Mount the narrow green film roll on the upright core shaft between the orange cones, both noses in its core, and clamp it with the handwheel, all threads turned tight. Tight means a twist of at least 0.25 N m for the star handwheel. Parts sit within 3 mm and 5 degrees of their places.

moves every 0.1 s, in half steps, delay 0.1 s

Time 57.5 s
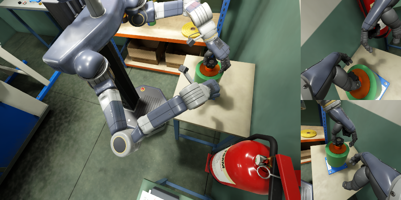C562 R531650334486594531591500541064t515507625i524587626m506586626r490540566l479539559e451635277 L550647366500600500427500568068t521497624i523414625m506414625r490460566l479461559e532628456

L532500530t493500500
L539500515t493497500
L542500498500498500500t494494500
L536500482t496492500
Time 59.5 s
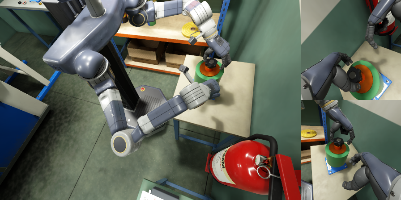C562 R531650334486594531591500541064t515507625i524587626m506586626r490540566l479539559e451635277 L551648369499600500422499563070t517499624i523414625m506414625r490460566l479461559e532628458

L500498503500496500500t494494500
L499498504500490500500t495493500
L494498506499482499500
L491498506499474499500t497493500
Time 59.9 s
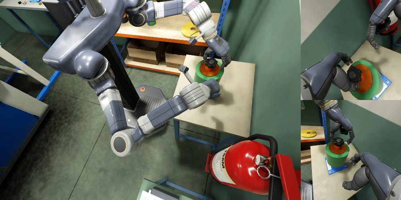C562 R531650334486594531591500541064t515507625i524587625m506586626r490540566l479539559e451635277 L551648369500600500417500556066t513495624i523414625m506414625r490460566l479461559e532628457

L490500507500470500500
L489500508501468501500t500496501
L490500507500474500500t503499501
L490498504501482499500t504502500e504488490
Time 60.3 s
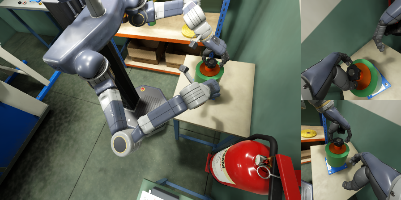C562 R531650334486594531591500541064t515507625i524587626m506586626r490540566l479539559e451635277 L549648371500600499407500536061t512490625i523414625m506414625r490460566l479461559e533627453

L493498504501488499500
hold
L499500501
Lt500501500
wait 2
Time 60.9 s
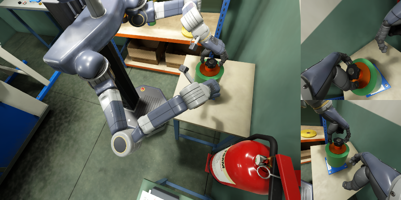C562 R531650334486594531591500541064t515507625i524587626m506586626r490540566l479539559e451635277 L548648371500600500405500531064t515493624i523414625m506414625r490460566l479461559e534625452

Lt500495500i500505500m500504500
Lt500487500i500513500m500512500
Lt500487500i500513500
Lt500489500i500512500
Lt501501500i500502500m500501500
